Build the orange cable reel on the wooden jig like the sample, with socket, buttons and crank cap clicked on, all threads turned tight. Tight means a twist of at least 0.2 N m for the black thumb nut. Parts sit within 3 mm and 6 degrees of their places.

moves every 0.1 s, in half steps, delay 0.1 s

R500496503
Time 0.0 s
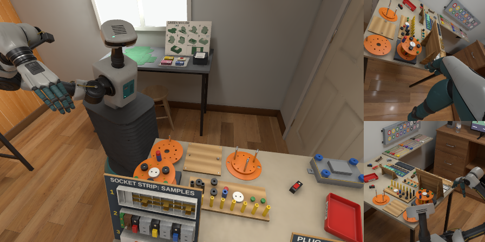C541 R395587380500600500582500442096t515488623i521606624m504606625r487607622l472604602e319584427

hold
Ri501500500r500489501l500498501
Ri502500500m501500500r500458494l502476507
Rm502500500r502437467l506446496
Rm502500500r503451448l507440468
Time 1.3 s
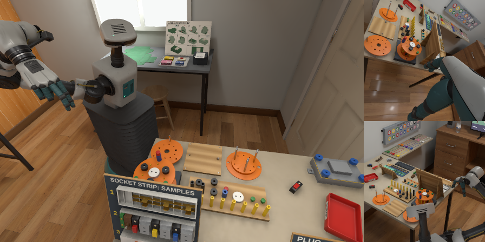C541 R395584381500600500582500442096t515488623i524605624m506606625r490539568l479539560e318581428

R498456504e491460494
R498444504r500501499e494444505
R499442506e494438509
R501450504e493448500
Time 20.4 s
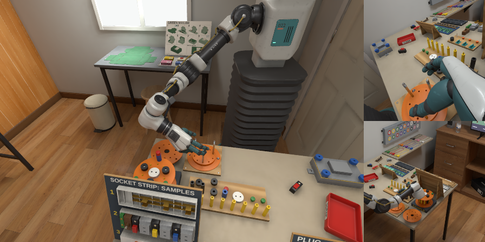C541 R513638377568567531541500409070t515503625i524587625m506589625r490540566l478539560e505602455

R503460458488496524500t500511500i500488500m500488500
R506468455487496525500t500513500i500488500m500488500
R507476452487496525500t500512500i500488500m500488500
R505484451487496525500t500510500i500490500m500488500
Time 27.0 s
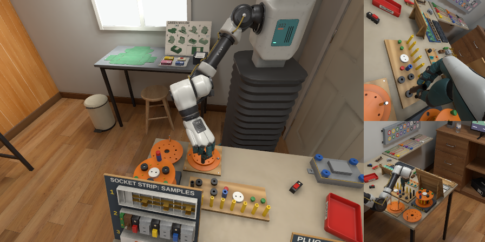C541 R515626361499600500553500415007t515535624i524556626m506558625r490542557l478542551e511609455

R512506562
R509526531
R504522509
hold
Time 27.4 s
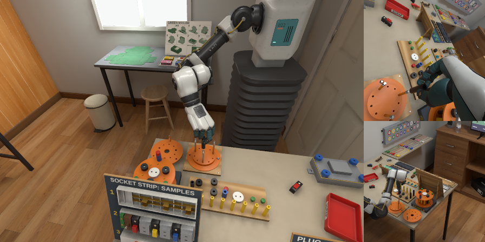C541 R516629373500600500553500415007t515535624i524556626m506558625r490542556l478542551e504606467

hold
hold
R503500500
R502502499
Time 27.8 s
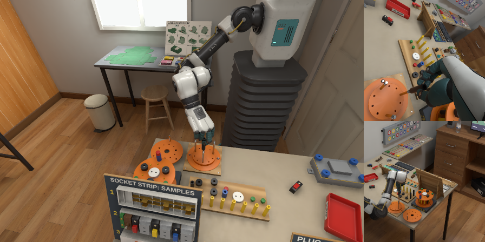C541 R516629372500600500553500415007t515535624i524556626m506558625r490542556l478542551e504606467

R502504499
R503504500
R503506500
R503506500
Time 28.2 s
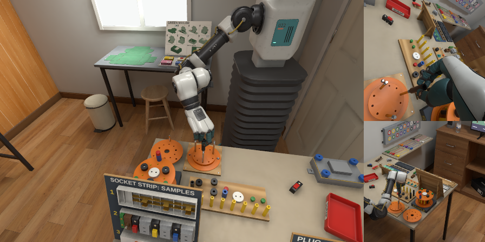C541 R516631372500600500553501415007t515535624i524556626m506558625r490542556l478542551e505607467

R503508500
R503506500
R503502500
hold
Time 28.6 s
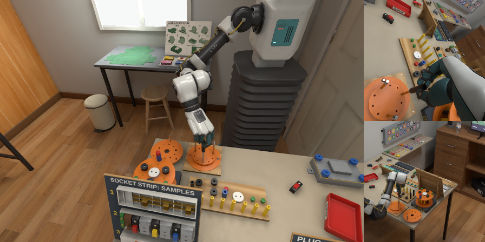C541 R516633372500600500553500415007t515535624i524556626m506558625r490542556l478542551e506608467

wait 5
R503498500
hold
hold
Rt500508498
R503500500
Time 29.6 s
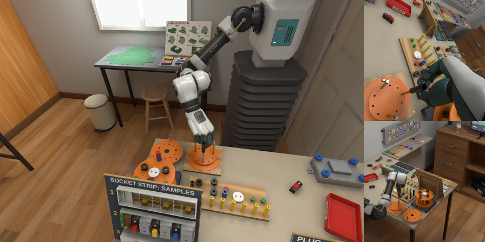C541 R516633372500600500553500415007t515535624i524556626m506558625r490542556l478542551e506608467

R503520500
R506542501
R506562501
R504568502
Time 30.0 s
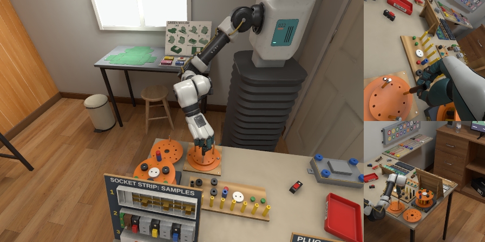C541 R517641372500600501553501415007t514535624i524556625m506558625r490542556l478542551e510612468

R503558500
R503542500
R503522500
hold
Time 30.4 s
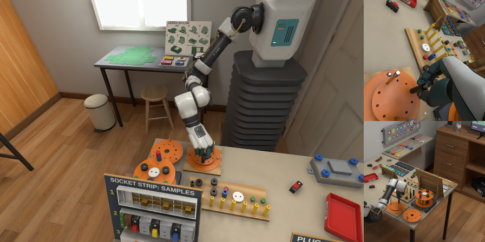C541 R517651372500600500553500415007t514535624i524556625m506558625r490542556l478542551e514616468

hold
Rt501506498m500497499
R501494502t500502500i500499500m500499500
Rt500499500i500501500m500501500
Rt500497500i500503500m500503500
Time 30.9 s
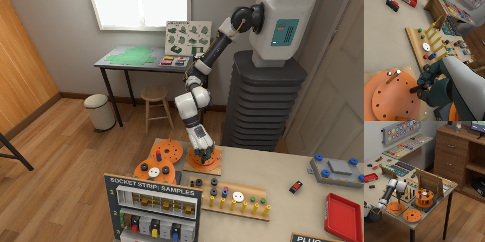C541 R517651372500600500553500415009t514534625i524556626m506559626r490542556l478542551e514616469

Rt500496500i500505500m500504500
hold
Rt501499500i500504500m500501500r500500503l501498502
R502492499r500499504l501498503
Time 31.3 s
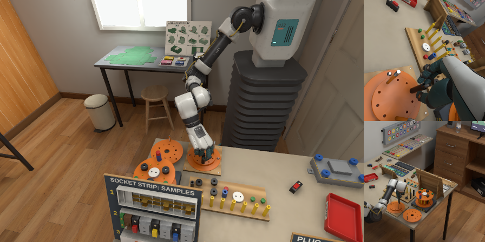C541 R517651372500600500553500415016t514531625i524561626m506563626r490542557l478541552e514616469

R502476499r500497504l500498506
R498460491r500499505
R485460464r500499504
R471474432r500501503l501500502
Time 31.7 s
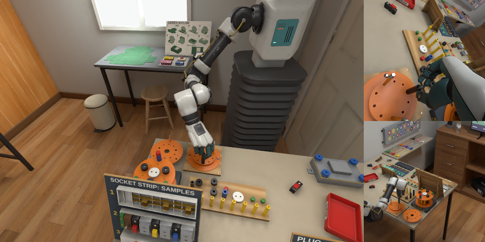C541 R515645369500600500553500415017t515531624i524563626m506563625r490540563l478539558e513614464

R462494411r500500502l501500502
R461510406r500500502
R466516415498500501500
R471516432
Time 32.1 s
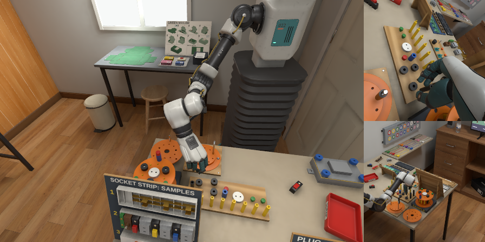C541 R507646350500600501553500415017t515531624i524563626m506563625r490540566l479539559e522610441

R479514453
R487512470
R494506485
hold
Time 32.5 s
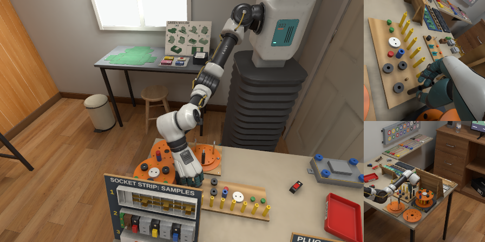C541 R504650342500600500553500415017t515531624i524563626m506563625r490540566l479539559e525605431

hold
R502498503
Rt500497500i499503500m500503500
R502508506
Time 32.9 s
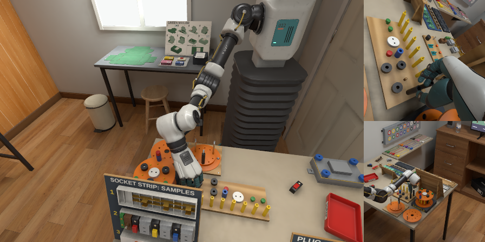C541 R504650342500600500553500415018t515530624i524563626m506563625r490540566l479539559e525605431

R502516506
R504518505i500501500
R502514503
R502508503
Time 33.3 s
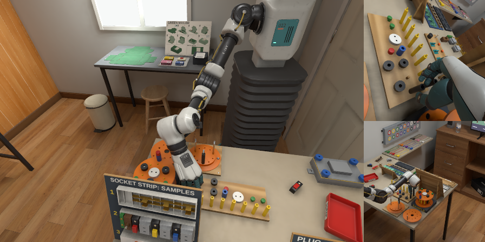C541 R504654342500600500553500415023t515528624i523566626m506565626r490540566l479539559e526606432

hold
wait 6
Rt500505500i500494500m500495500
R502498503
Rt500505500i500494500m500494500
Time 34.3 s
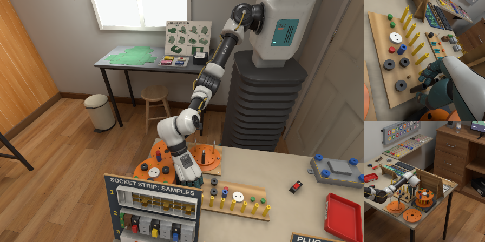C541 R504654342500600500553500415017t515531624i524563626m506563626r490540566l479539559e526606432

Rt500505500i500494500m500494500
Rt500505500i500494500m500494500
Rt500500499i500493500m500499500
R501496502t501505498i500497498m500498498
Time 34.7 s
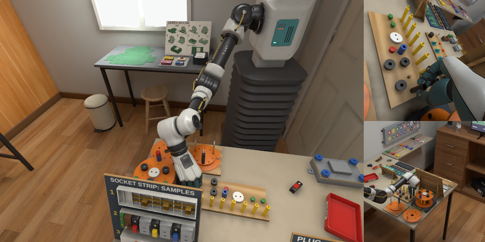C541 R504655342500600500553500415009t515534625i524557626m506558626r490540566l479539559e526606432

Rt501510497i499497498m500496497r500500497l500500498
Ri499499498l501500497
Rt500507498m500497499r500500497
Rr500500497l501500497
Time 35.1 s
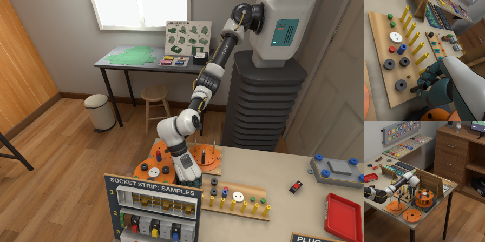C541 R503655342500600500553500415007t515535624i524557625m506558625r490540563l479539557e526606432

hold
R502492503r500501497l500501498
R502476503i499496499m500496498
R505458506l500501498
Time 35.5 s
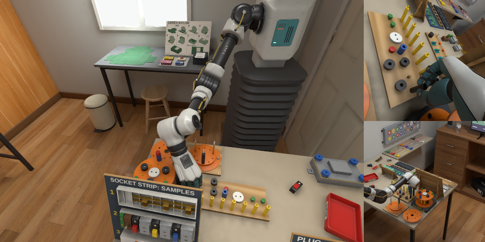C541 R503654342500600500553500415007t515535624i524557625m506558626r490541560l479540554e525606432

R515438519r500501498
R525428536t500507498l500501499
R534426555l500501499
R543428570t500508498r499501499l500501499
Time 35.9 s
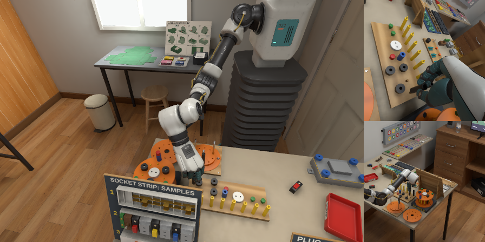C541 R507641347499600499553500415007t515535624i524556625m506558625r490542558l479541553e521610441

R549436578
R553442583r500501499l500500499
R557452585m500496498r500501499
R558462586
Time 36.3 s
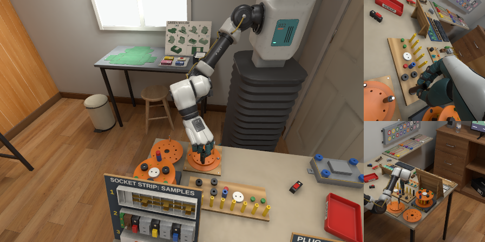C541 R517629364499600499553500415007t515535624i524556626m506558625r490543557l478541552e511610459

R557476588
R553490580
R540512555
R523528530
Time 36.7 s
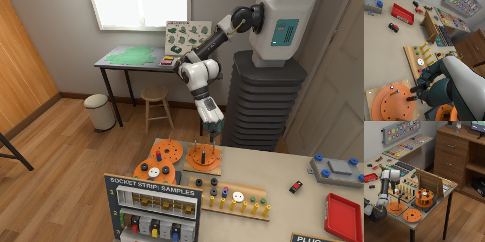C541 R527625382499600499553500415007t515535624i524556626m506558625r490543556l478541551e499601477

R509522508
hold
R500500497
hold
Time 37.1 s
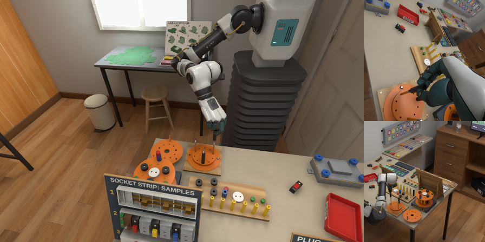C541 R529629384500600500553500415007t515535624i524556626m506558625r490543556l478541551e499601479

hold
R503500498
R505504496
R505506496
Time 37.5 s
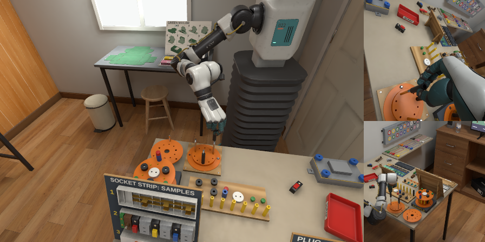C541 R529630384500600500553500415007t515535624i524556626m506558625r490543556l478541551e500603479

R503506498
R502506499
R503508500
R503508500
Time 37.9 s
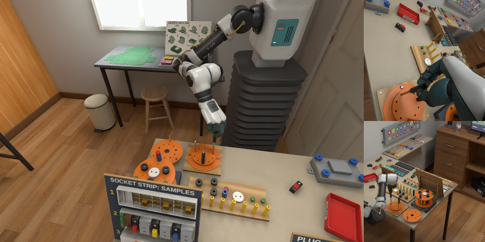C541 R529632384500600500553500415007t515535624i524556626m506558625r490543556l478541551e502605479

R503506500
hold
hold
R503498498
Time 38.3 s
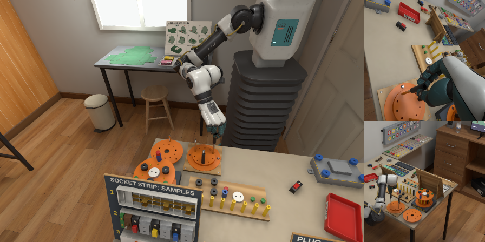C541 R529633384500600500553500415007t515535624i524556626m506558625r490543556l478541551e502606479

Rt499508498m500496499r500500499
hold
hold
hold
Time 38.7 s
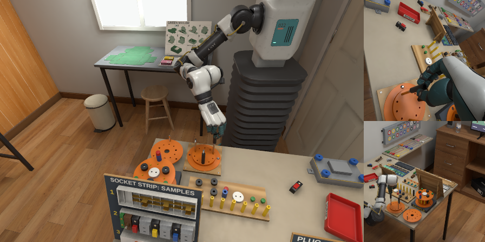C541 R529633384500600500553500415007t515536624i524556626m506558626r490543556l478541551e503606479

hold
R503500498
hold
hold
hold
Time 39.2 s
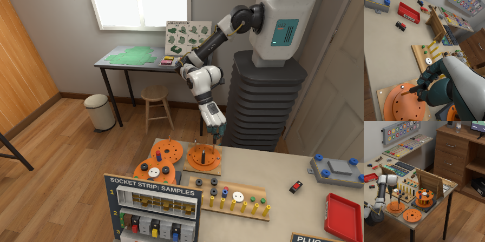C541 R529633383500600500553500415007t515536624i524556626m506558626r490543556l478541551e503607479

R503520500
R504544499
R504562499
R503566498
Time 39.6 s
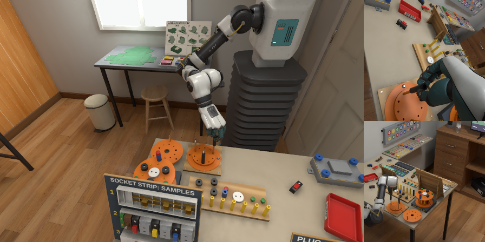C541 R529640383500600500553500415007t515536624i524556626m506558626r490543556l478541551e509613479

R502558499
R503544500
R503522500
R502506499
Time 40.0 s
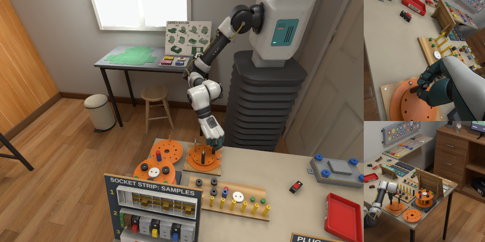C541 R529652383500600500553500415007t515535624i524556626m506558626r490543556l478541551e515618481

R502498499
hold
Rt500506498i499497499m500497498
Rt500502500i500499500m500499500
R503496500t500499500i500501500m500501500
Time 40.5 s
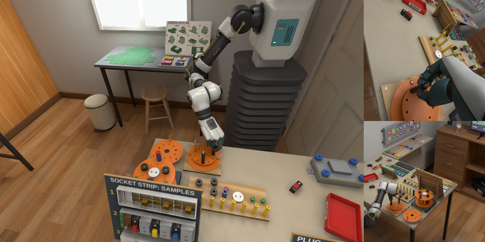C541 R529652383500600500553500415008t515535625i524557626m506558626r490543556l478541551e515618480

Rt500497500i500503500m500503500
R502496499t500495500i500505500m500505500
Ri500504500
Rt500498500i500503500r500499502l500499502
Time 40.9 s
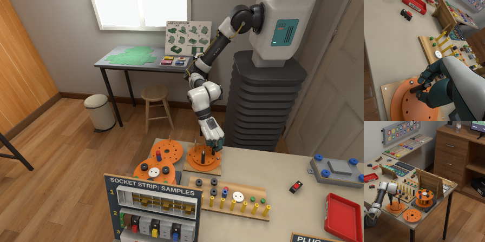C541 R529651383500600500553500415017t515530625i524561626m506563626r490543556l478541551e515618480

R503494500r500498506l501498505
R503478500t500501500r500499505l500499504
R499460496500502500500
R490446480500506500500r500500502l500500502
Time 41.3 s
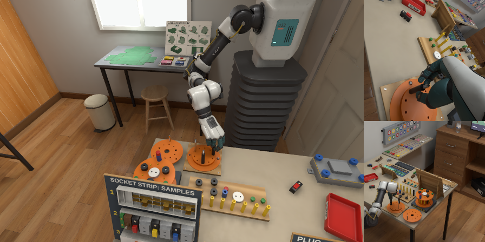C541 R529648383500600500553500415018t515531625i524563626m506563626r490541561l478540555e513616480

R482444463500512500500r500500502
R475452451500522500500r500500502
R472462443500530500500r500500502l501500502
R468468434500534500500r500500502
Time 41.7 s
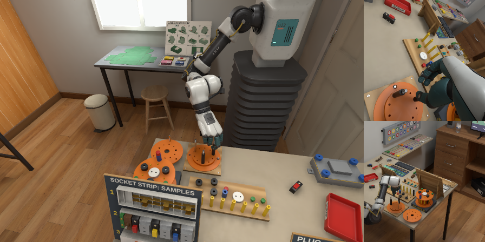C541 R524638373500600500540500408017t515531625i524563626m506563626r490541564l478539558e514616469

R463472425500536500500
R462484423500538500500r500499501l500500501
R462498426500538503500r500499501
R461510429500536503500
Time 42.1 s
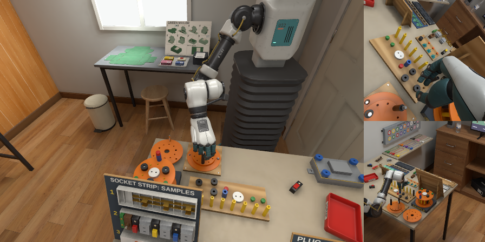C541 R516635357501600500513500401017t515531625i524563626m506563626r490541565l478539559e525619452

R462520431498536501500
R465532434498536501500
R467540437500536503500
R469540443500536503500
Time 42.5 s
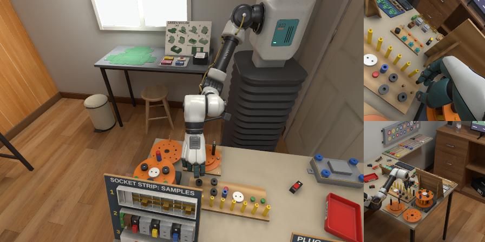C541 R508641342501600500487500401017t515531625i524563626m506564626r490540566l478539559e534616438

R473538448500536503500
R481528462500528503500
R487520472498518501500
R488514481
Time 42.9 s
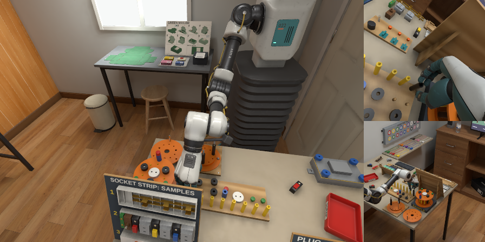C541 R503648333501600500467501406017t515531625i524563626m506564626r490540566l478539559e539612429

R491510484
R496504491
hold
hold
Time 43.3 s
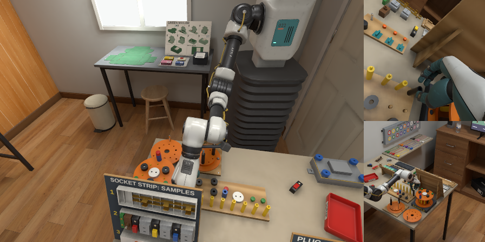C541 R502650330501600500466500406017t515531625i524563626m506564626r490540566l478539559e540610427

hold
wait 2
R501496504
hold
hold
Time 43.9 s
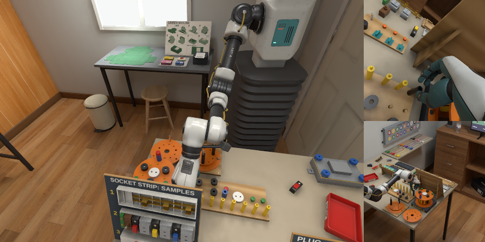C541 R502650330501600500466500406017t515531625i524563626m506564626r490540566l478539559e539610427

hold
R502504503t500497500i500503500m500502500
R502514506500502503500
R502518506
R502514503
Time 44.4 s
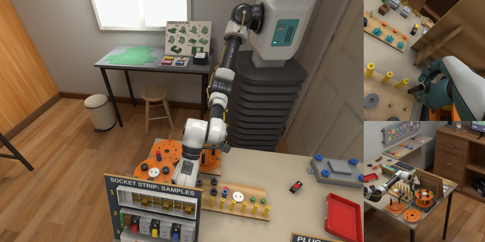C541 R501653331500600500465500406022t515528625i524565626m506565626r490540566l478539559e540611428

hold
hold
hold
R502498503t500507500i500494500m500494500
hold
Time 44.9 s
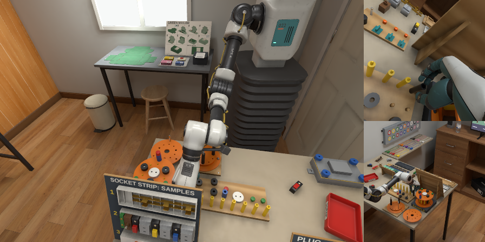C541 R501654331500600500465500406022t515528625i524565626m506565626r490540566l478539559e540611428

R501498502t500507499i500493499m500493499
Rt500506499i500493499m500493499
Rt500501500i500494500
Rt501503499i499499500m500499499
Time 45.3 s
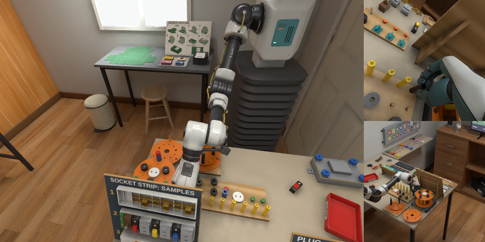C541 R501655331500600500465500406008t514535625i524557626m506557626r490540566l478539559e540611428

Rt502509497i499499499m500499498r500500498l501500498
Rt502511496i499499498m500498498r500500497
Rt501510497i499496498m500496498r500500497l501500497
Rt501507498i499494498m499495498r500500497
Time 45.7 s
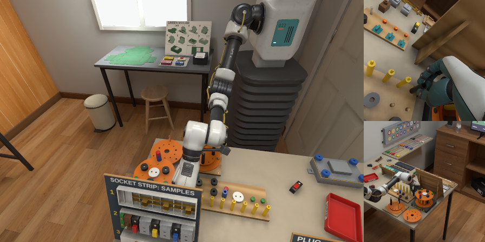C541 R501655331500600500465500406007t515537624i524559625m507558625r490540563l479539557e540611428

R504492502r500500497l500500498
R504476502r500500497l500500498
R502458503
R502436516t501508498m500497499r500501497l500501498
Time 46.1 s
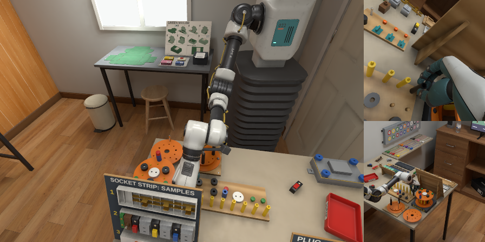C541 R502652331499600500465500406006t515536624i524558625m506557625r490540560l479540555e540611428

R507424532
R512422556500508500500r500501498l500501498
R515428576502518499500
R518440589502520499500r499501498l500501498
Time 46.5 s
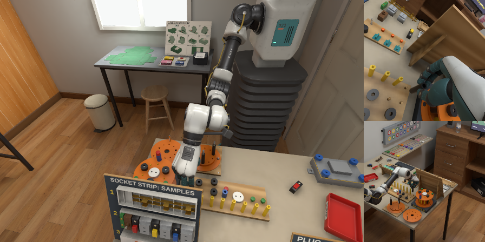C541 R503637340499600499462499408006t515536624i524558625m506557625r490541557l478541552e536616436

R517448595502518499500
R516456601502518499500
R517462602502520499500
R519472604502518499500
